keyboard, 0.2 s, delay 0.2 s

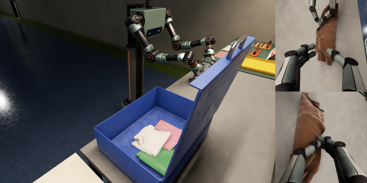R 523 594 1161, 64 75 15, 66 -44 -60, 0, tips 0 -5 145, 12 -2 145, -12 2 147. L 594 551 1277, -16 78 -61, -70 35 63, 30, tips 0 24 146, 12 -24 147, -12 -22 146. Base. Camera 1458, 0 54 84, 100 0 0

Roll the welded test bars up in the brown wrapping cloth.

L> x1
